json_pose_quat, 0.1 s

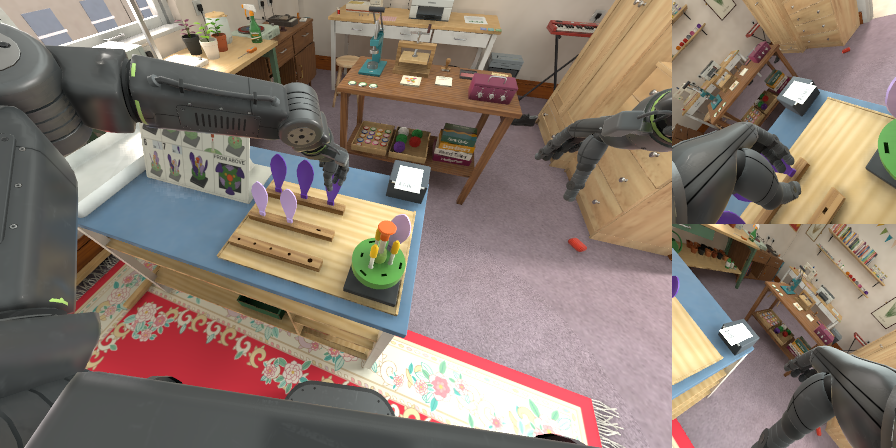R 476 -310 331, 0 0 -100, 100 0 0, 81, tips 13 -10 103, 18 89 104, 3 90 105, -11 90 102, -24 88 86. L 534 62 216, -11 5 -99, -89 43 12, 18, tips 12 -24 104, 20 -55 105, 5 -55 105, -8 -34 56, -18 -33 50. Base. Head 7 52. Camera 128 8 589, 61 7 -79, 12 -99 0
{"right": {"position": [0.476, -0.310, 0.331], "rotation": [0.001, -0.706, -0.708, 0.000], "gripper": 0.081, "thumb": [0.013, -0.010, 0.103], "index": [0.018, 0.089, 0.104], "middle": [0.003, 0.090, 0.105], "ring": [-0.011, 0.090, 0.102], "little": [-0.024, 0.088, 0.086]}, "left": {"position": [0.534, 0.062, 0.216], "rotation": [0.032, 0.530, -0.846, -0.051], "gripper": 0.018, "thumb": [0.012, -0.024, 0.104], "index": [0.020, -0.055, 0.105], "middle": [0.005, -0.055, 0.105], "ring": [-0.008, -0.034, 0.056], "little": [-0.018, -0.033, 0.050]}, "base": [0.000, 0.000, 0.000], "head": [0.120, 0.902]}

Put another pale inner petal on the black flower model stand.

{"right": {"position": [0.476, -0.309, 0.331]}, "left": {"position": [0.560, 0.122, 0.202], "rotation": [0.035, 0.570, -0.819, -0.055], "thumb": [0.012, -0.025, 0.104], "index": [0.020, -0.054, 0.105], "middle": [0.005, -0.054, 0.105]}}
